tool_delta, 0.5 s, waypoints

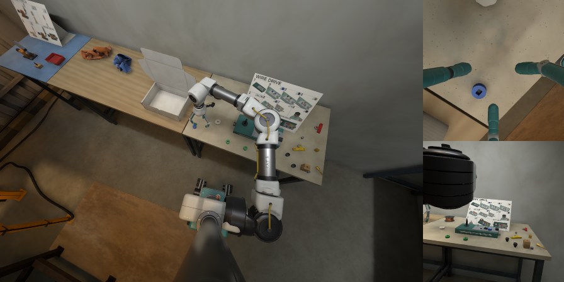R -75 861 463, 0 100 -1, -23 -1 -97, 66, tips 0 -39 199, 34 19 199, -34 19 199. Base. Camera 954, -1 93 35, 100 1 0

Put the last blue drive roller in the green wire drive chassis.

R437501532501500502501t500500500i501500500m499500500 B500500500
